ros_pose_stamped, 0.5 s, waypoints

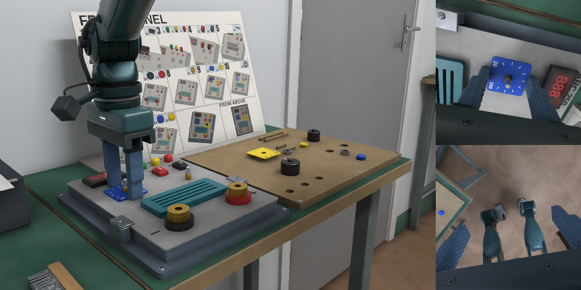R 412 -63 270, 0 0 -100, 0 -100 0, 110. L 243 638 30, 0 0 -100, 83 56 0, 49. Base. Camera -338 581 269, 94 -14 -30, -15 -99 -1
right_pose: {position: {x: 0.4117, y: -0.0628, z: 0.2700}, orientation: {x: -1.000, y: 0.000, z: 0.000, w: 0.000}}
right_gripper: {position: 0.1100}
left_pose: {position: {x: 0.2426, y: 0.6376, z: 0.0302}, orientation: {x: -0.470, y: -0.883, z: -0.001, w: 0.000}}
left_gripper: {position: 0.0494}
base: {forward: 0.0000, left: 0.0000, turn_left: 0.000}

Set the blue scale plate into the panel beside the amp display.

right_pose: {position: {x: 0.4118, y: -0.0627, z: 0.2700}, orientation: {x: -1.000, y: 0.000, z: 0.000, w: 0.000}}
left_pose: {position: {x: 0.2422, y: 0.6378, z: 0.0346}, orientation: {x: -0.470, y: -0.883, z: 0.000, w: 0.001}}
left_gripper: {position: 0.0644}
base: {forward: -0.0001, left: -0.0001, turn_left: 0.000}
